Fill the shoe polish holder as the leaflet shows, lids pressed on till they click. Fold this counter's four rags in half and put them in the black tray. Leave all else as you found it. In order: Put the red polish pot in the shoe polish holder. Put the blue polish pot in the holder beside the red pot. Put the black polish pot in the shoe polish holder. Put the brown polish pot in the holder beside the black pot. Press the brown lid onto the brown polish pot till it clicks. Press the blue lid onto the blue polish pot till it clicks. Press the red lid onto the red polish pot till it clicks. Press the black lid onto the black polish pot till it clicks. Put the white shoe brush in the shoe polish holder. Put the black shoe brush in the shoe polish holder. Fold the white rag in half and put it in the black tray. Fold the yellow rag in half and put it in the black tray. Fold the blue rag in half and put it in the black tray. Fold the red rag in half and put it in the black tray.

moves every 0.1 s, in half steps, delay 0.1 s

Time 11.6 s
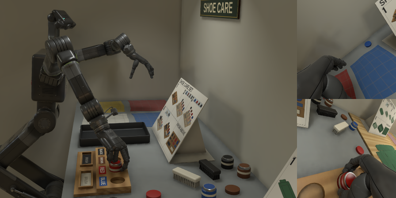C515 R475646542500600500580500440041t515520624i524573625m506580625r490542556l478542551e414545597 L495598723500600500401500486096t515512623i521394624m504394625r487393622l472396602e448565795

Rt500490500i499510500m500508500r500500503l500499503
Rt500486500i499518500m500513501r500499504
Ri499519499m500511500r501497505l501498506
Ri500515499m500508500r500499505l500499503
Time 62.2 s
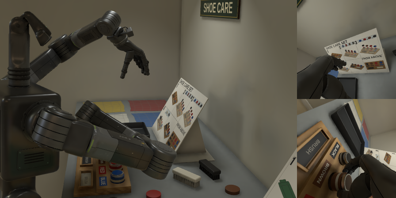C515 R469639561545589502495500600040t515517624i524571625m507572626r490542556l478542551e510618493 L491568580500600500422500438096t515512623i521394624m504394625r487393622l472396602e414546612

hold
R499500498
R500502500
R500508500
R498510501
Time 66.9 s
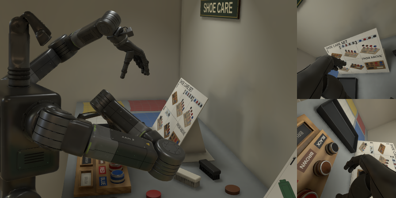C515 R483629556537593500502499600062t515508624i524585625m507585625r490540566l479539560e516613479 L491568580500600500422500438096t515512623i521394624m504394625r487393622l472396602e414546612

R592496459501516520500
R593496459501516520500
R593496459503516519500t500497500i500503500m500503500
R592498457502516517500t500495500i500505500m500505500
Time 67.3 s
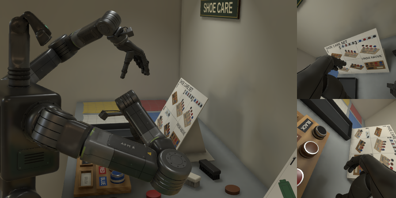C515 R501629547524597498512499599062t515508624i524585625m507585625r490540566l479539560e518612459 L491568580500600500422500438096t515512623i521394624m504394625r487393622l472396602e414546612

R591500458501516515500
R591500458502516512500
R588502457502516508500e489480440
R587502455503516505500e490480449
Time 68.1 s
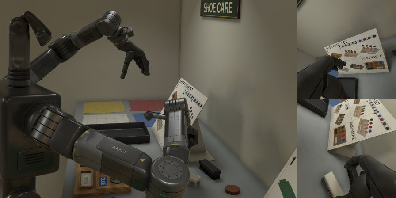C515 R536631530508600498534499594071t515503624i524590625m507590625r490540566l479539560e514606434 L491568580500600500422500438096t515512623i521394624m504394625r487393622l472396602e414547612

R590504456503518505500
R589504454501518506500
R587504455503516505500
R585506456502516504500
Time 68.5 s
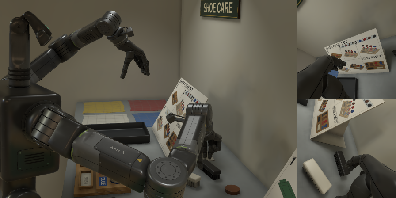C515 R554632521503600499544499590071t515503624i524590625m507590625r490540566l479539560e512604431 L491568580500600500422500438096t515512623i521394624m504394625r487393622l472396602e414547612

R580514459502516504500
R569532469
R553548480
R534550487500502500500
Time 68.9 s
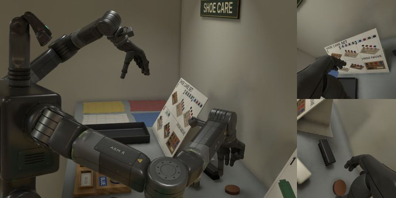C515 R570635513500600500553500585071t515503624i524590625m507590625r490540566l479539560e513605432 L491568580500600500422500438096t515512623i521394624m504394625r487393622l472396602e414547612

R519536493
R507516496
hold
hold
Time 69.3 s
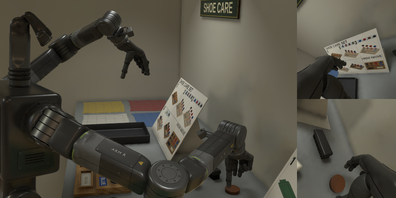C515 R575644511500600500553500585071t515503624i524590625m507590625r490540566l479539560e512607433 L491568580500600500422500438096t515512623i521394624m504394625r487393622l472396602e414547612

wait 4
R496496502
hold
hold
R496500500
R496504500
R497512499
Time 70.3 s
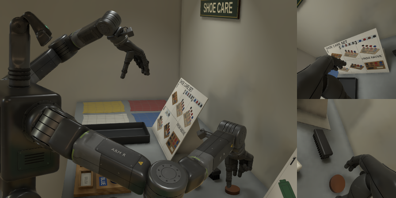C515 R575644512500600500553500585071t515503624i524590625m507590625r490540566l479539560e512607433 L491568580500600500422500438096t515512623i521394624m504394625r487393622l472396602e414547612

R498516501
R496520502
R496522502
R496522500
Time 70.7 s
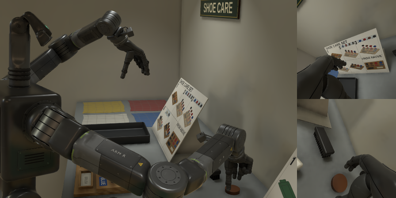C515 R575647512500600500553500585071t515503624i524590625m507590625r490540566l479539560e512609433 L491568580500600500422500438096t515512623i521394624m504394625r487393622l472396602e414547612

R496520502
R496514502
R498508501
R497502499
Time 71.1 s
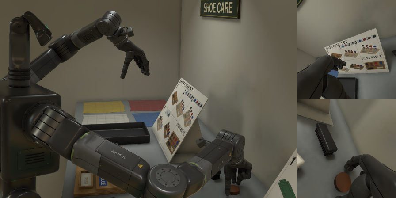C515 R575651512500600500553500585071t515503624i524590625m507590625r490540566l479539560e512610433 L491568580500600500422500438096t515512623i521394624m504394625r487393622l472396602e414547612

hold
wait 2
Rt500503500i500498500m500497500
Rt500506500i500495500m500495500
hold
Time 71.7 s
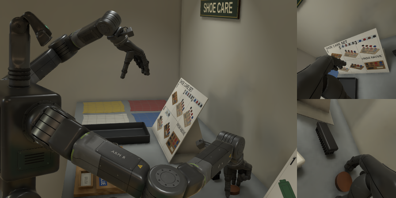C515 R575652512500600500553500585071t515504624i524590625m507590625r490540566l479539560e511610433 L491568580500600500422500438096t515512623i521394624m504394625r487393622l472396602e414547612

Rt500505500i500495500m500495500
Rt500504500i500495500m500495500
Rt500504500i500495500m500495500
Rt500504500i500495500m500495500
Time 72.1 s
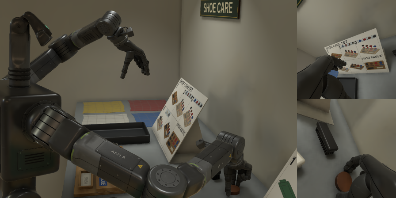C515 R575652512500600500553500585058t515510624i524583625m507583625r490540566l479539560e511610433 L491568580500600500422500438096t515512623i521394624m504394625r487393622l472396602e414547612

Rt500504500i500495500m500495500
Rt500504500i500495500m500495500
Rt500504500i500495500m500495500
Rt500499500i500495500m499500500
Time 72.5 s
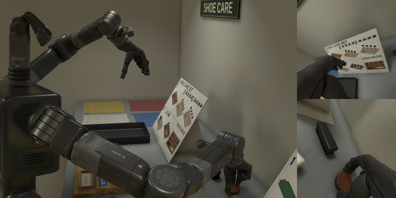C515 R575652512500600500553500585047t515515624i524577626m507577625r490540566l479539560e511610433 L491568580500600500422500438096t515512623i521394624m504394625r487393622l472396602e414547612

Rt500500499i500499500m499500500
Rt501515498i499494499m500494498r500500499l500500499
Rt502530494i499488497m500487496r500500497l501500497
Rt503538489i498482495m500482494
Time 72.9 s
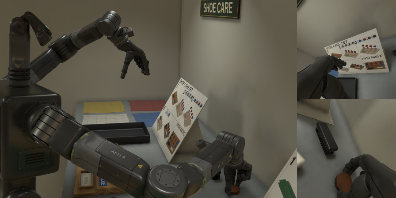C515 R575652512500600500553500585044t515516624i524574626m506575625r490540566l478539559e511610433 L491568580500600500422500438096t515512623i521394624m504394625r487393622l472396602e414547612

Rt503536489r500500497l501501497
Rt504537488i498480495m499481494r500500497l501501497
hold
Rr500500497l500500498
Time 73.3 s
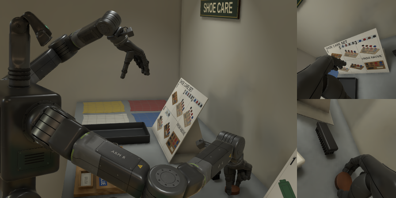C515 R575652512500600500553500585041t515518624i524574625m506575625r490540562l479540555e511610433 L491568580500600500422500438096t515512623i521394624m504394625r487393622l472396602e414547612

hold
R498490501r500501497l500500498
R498480501
R496456500
R493432499r500501498l500501499
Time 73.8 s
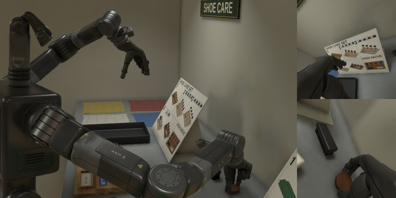C515 R575651512500600500553500585041t515518624i525574625m505575625r490541558l479540553e512610433 L491568580500600500422500438096t515512623i521394624m504394625r487393622l472396602e414547612

R488418502e510466497
R476424510500498500500e508472498
R455444521500496500500r499501499l500501499
R432468533500494500500
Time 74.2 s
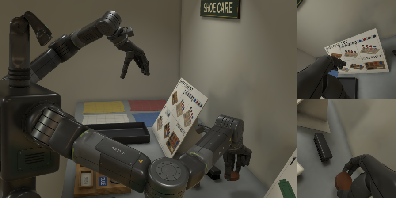C515 R573637512500600500553499585041t515518624i525574625m505575625r490542557l478541552e513605432 L491567580500600500422500438096t515512623i521394624m504394625r487393622l472396602e414546612

R417482540500494500500
R410490544500494500500
R410492544500494500500
R412492543498492501500
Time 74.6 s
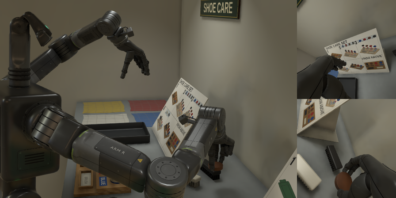C515 R559633520500600500550499587041t515518624i525574625m505575625r490542556l478542551e513604431 L491568580500600500422500438096t515512623i521394624m504394625r487393622l472396602e414547612

R410492544
R410490544500494500500
R412492543500494500500
R410492544501492502500
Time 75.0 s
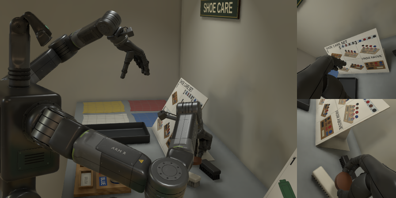C515 R542632528500600500546500589041t515518624i525574625m505575625r490542556l478542551e513606434 L491568580500600500422500438096t515512623i521394624m504394625r487393622l472396602e414547612

R410492544501492502500
R410490544500492500500
R410492544500494500500
R412494543500496500500e510510551
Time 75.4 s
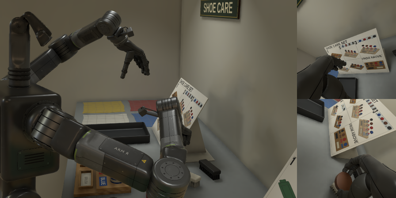C515 R525631537500600500542500591041t515518624i525574625m505575625r490542556l478542551e515609441 L491568580500600500422500438096t515512623i521394624m504394625r487393622l472396602e414547612

R409498542500496500500
R410498540500496500500
R407502539500496500500
R410500540500496500500
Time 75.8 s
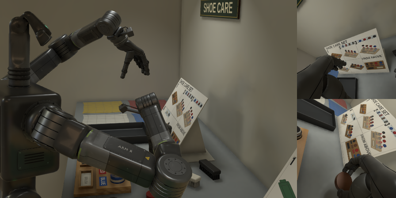C515 R508631545500600500539500592041t515518624i525574625m505575625r490542556l478542551e517612452 L491568580500600500422500438096t515512623i521394624m504394625r487393622l472396602e414546612

R408500541500496500500
R410498540500496500500
R410500540500496500500
R410500540500496500500
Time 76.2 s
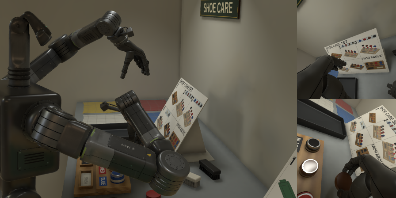C515 R491631553500600500537500593041t515518624i525574625m505575625r490542556l478542551e517615467 L491568580500600500422500438096t515512623i521394624m504394625r487393622l472396602e414546612

R414504538
R423512533500496500500
R441522521
R466528508
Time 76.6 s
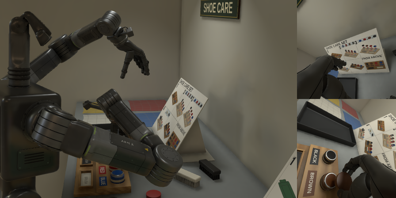C515 R475632560500600500535500594041t515518624i525574625m505575625r490542556l478542551e513618483 L491568580500600500422500438096t515512623i521394624m504394625r487393622l472396602e414546612

R487522500
hold
hold
hold
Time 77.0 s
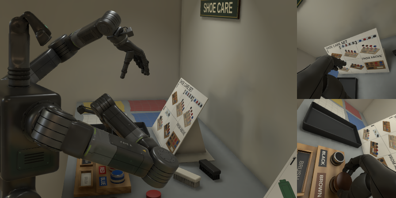C515 R470637562500600500534500594041t515518624i525574625m505575625r490542556l478542551e511621486 L491568580500600500422500438096t515512623i521394624m504394625r487393622l472396602e414546612

hold
Ri496480494m501481494r500501500
R499500498
hold
hold
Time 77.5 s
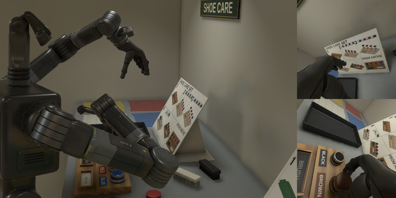C515 R471637561500600500534500594042t515517624i523574625m506575625r490543556l478542551e511621485 L491568580500600500422500438096t515512623i521394624m504394625r487393622l472396602e414546612

R500498500
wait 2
R499500498
hold
R497504499
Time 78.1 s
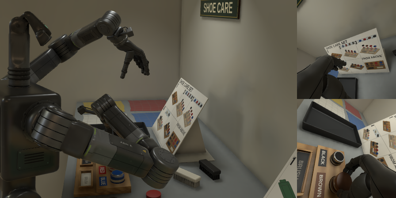C515 R471637562500600500534500594042t515517624i523574625m506574625r490543556l478542551e511621485 L491568580500600500422500438096t515512623i521394624m504394625r487393622l472396602e414546612

R497506499
R497508499
R497508499
R497508499
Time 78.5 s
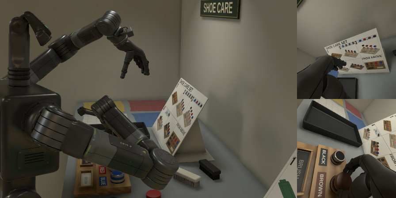C515 R471638561500600500534500594042t515517624i523574625m506574625r490543556l478542551e511622485 L491568580500600500422500438096t515512623i521394624m504394625r487393622l472396602e414546612

R499508498
R499508498
R497506499
R497508499t503537488i499481495m500482494
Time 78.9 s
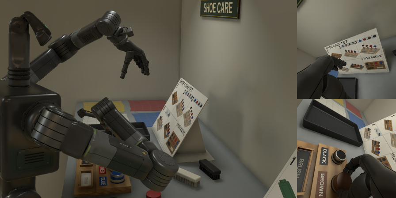C515 R471640561500600500534500594042t515517624i523574625m506574625r490543556l478542551e511623484 L491568580500600500422500438096t515512623i521394624m504394625r487393622l472396602e414546612

hold
hold
R499508498
R499510498
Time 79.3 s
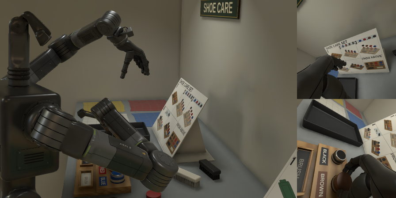C515 R471640561500600501534499594042t515517624i524573625m507574625r490543556l478542551e510623484 L491568580500600500422500438096t515512623i521394624m504394625r487393622l472396602e414546612

hold
R497512499e502500495
R497514499
R499516498
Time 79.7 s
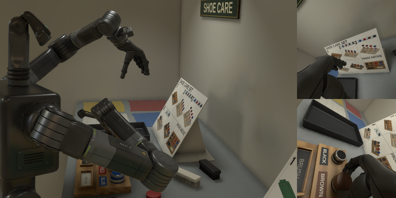C515 R471640562500600501534499594042t514517624i524573625m507574625r490543556l478542551e511623483 L491568580500600500422500438096t515512623i521394624m504394625r487393622l472396602e414547612

R499516498
R499516498
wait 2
R497516499
R497518499t505538488i497482496m499483495
R499520498
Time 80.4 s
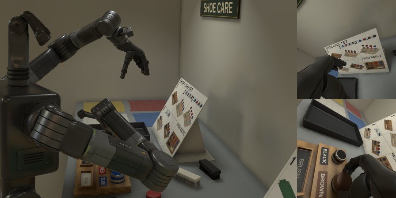C515 R471641562500600501534499594042t514516624i524573625m507574624r490543556l478542551e511622483 L491568580500600500422500438096t515512623i521394624m504394625r487393622l472396602e414546612

R499520498
R499520498
hold
hold
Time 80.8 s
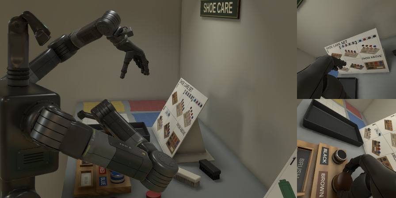C515 R471641562500600501534499594041t514517624i523573625m507573624r490543556l478542551e511623483 L491567580500600500422500438096t515512623i521394624m504394625r487393622l472396602e414546612

R499518498
R499514498
R499508498
R499502498
R499496498
R497490499
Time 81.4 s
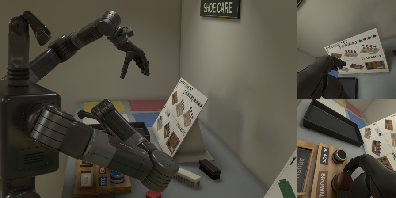C515 R471641562500600501534499594041t514517624i523573625m507574625r490543556l478542551e511623483 L491568580500600500422500438096t515512623i521394624m504394625r487393622l472396602e414547612

R497488499
R497488499t503537488m499482494
hold
hold
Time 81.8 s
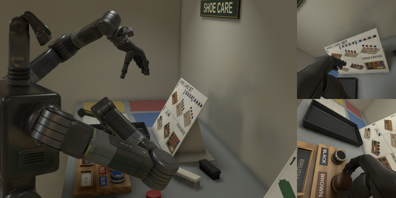C515 R471639562500600500534500594042t515517624i523574625m506574625r490543556l478542551e511622484 L491568580500600500422500438096t515512623i521394624m504394625r487393622l472396602e414546612

R499498498
hold
hold
Rt502537489
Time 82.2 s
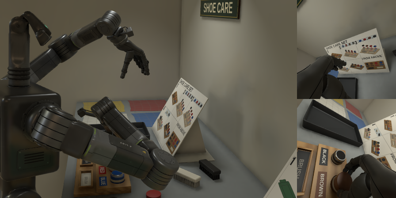C515 R471639561500600500534500594042t515517624i523574625m506574625r490543556l478542551e511622484 L491567580500600500422500438096t515512623i521394624m504394625r487393622l472396602e414546612

R497500499
R497504499
R499506498
R499506498
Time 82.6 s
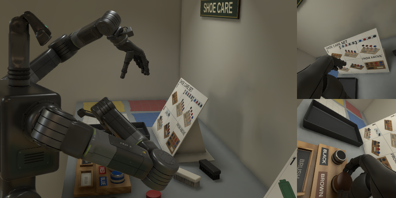C515 R470640562500600500534500594042t514517624i523573625m506574625r490543556l478542551e511622484 L491568580500600500422500438096t515512623i521394624m504394625r487393622l472396602e414546612

hold
hold
hold
Rt501519496i499490498m500490497
Rt500501500i500499500m500499500
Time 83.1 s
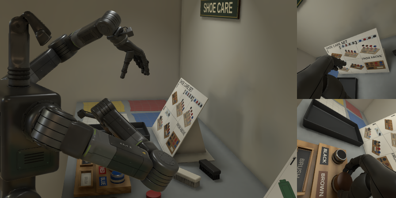C515 R471641561500600500534500594042t514517624i523573625m506574625r490543556l478542551e511622483 L491568580500600500422500438096t515512623i521394624m504394625r487393622l472396602e414546612

R499500498t500499500i500501500m500501500
Rt500499500i500502500m500502500
Rt500499500i500503500m500502500
Rt500499500i500503500m500503500
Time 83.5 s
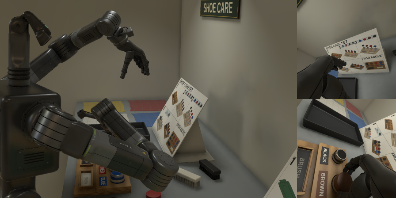C515 R471641561500600500534500594047t514514624i523575625m506576625r490543556l478542551e511622483 L491568580500600500422500438096t515512623i521394624m504394625r487393622l472396602e414546612

Rt501493500i500508500m500508500r500498503l500499503
Rt501490500i500512500m500512500r500499503
Rt501492500i500509500m500509500r500498506l501498506
Rt500497500i500505500r500500504
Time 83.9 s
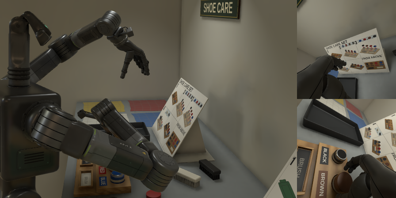C515 R471641561500600500534500594064t515506624i523586625m506586625r490542559l478541553e511622483 L491568580500600500422500438096t515512623i521394624m504394625r487393622l472396602e414546612

Rr500500502l500500503
Rr500500502l500500502
Rr500500502
hold
Rr500500502l501500501
Rl501500501
Rr500499501
Rr500499501
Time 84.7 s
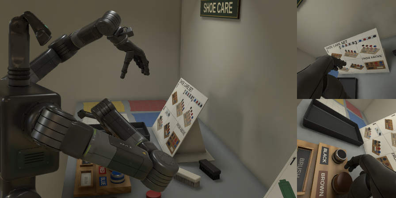C515 R471641561500600500534500594068t515505624i523588625m506588625r490541565l479539559e511622483 L491568580500600500422500438096t515512623i521394624m504394625r487393622l472396602e414546612

R497490499
R497480499
R498462501
R500450500500502500500
R507444501500508500500
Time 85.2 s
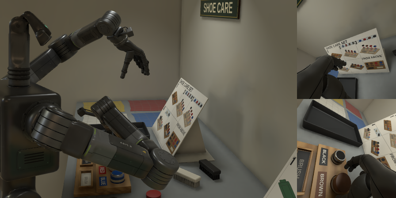C515 R471636561500600500534500594068t515505624i523588625m506588625r490540566l479539559e511620486 L491568580500600500422500438096t515512623i521394624m504394625r487393622l472396602e414546612

R514448502500514500500e517454520
R524456503500522500500e523442513
R531460504500528500500e522436509
R533462503500530500500e519438506
